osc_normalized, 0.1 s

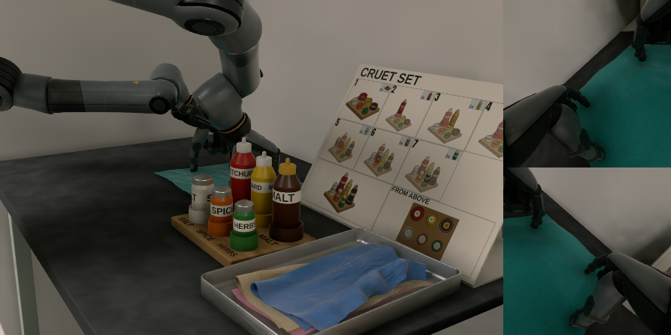R 619 -40 15, 0 0 -100, 100 1 0, 52, tips 17 0 124, 28 94 125, 6 44 75, -13 40 67. L 634 152 15, 1 1 -100, -99 12 0, 53, tips 17 1 124, 28 -93 125, 6 -44 75, -13 -40 66. Base. Camera -42 -975 390, 55 79 -28, 82 -57 1

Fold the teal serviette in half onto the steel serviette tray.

[0.000, 0.000, 0.000, 0.000, 0.000, 0.000, -0.05, -0.005, 0.009, -0.001, 0.000, -0.031, -0.001, 0.000, 0.000, 0.000, 0.000, 0.000, 0.000, 0.000, 0.000, 0.000, 0.000, 0.000, 0.000, -0.10, 0.000, 0.000, 0.000, 0.000, 0.000, 0.000, 0.000, 0.000, 0.000, 0.000, 0.000, 0.000, 0.000, 0.000, 0.000]
